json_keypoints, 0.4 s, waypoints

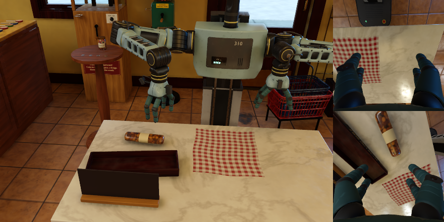R 455 -262 1028, 0 0 -100, -89 45 0, 84, tips 19 -50 131, 19 50 131, -19 50 131, -19 -50 131. L 315 184 1020, 0 0 -100, 0 100 0, 112, tips 19 66 131, 19 -66 131, -19 -66 131, -19 66 131. Base. Camera 1441 -95 1606, -86 -12 -50, -14 99 0
{"right": {"points": [454.3, -262.2, 1147.8, 501.2, -285.3, 1027.9, 408.4, -238.3, 1027.8], "thumb": [18.6, -50.2, 131.2], "index": [18.6, 50.1, 131.0], "middle": [-18.6, 49.7, 131.5], "ring": [-18.6, -50.2, 131.3]}, "left": {"points": [314.6, 184.2, 1139.6, 314.5, 250.0, 1019.5, 314.9, 118.3, 1019.6], "thumb": [18.6, 66.1, 131.1], "index": [18.6, -66.1, 131.0], "middle": [-18.6, -66.1, 131.0], "ring": [-18.6, 66.1, 131.0]}, "base": [0.0, 0.0, 0.000]}

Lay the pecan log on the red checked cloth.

{"right": {"points": [412.1, -337.2, 1040.6, 463.9, -339.2, 920.6, 359.9, -333.9, 920.7], "thumb": [18.6, -51.0, 131.1], "index": [18.6, 50.0, 131.4], "middle": [-18.6, 50.0, 131.4], "ring": [-18.6, -50.5, 131.4]}, "left": {"points": [314.2, 184.1, 1139.4, 314.3, 250.0, 1019.4, 314.7, 118.3, 1019.4]}, "base": [-0.1, -0.2, 0.000]}
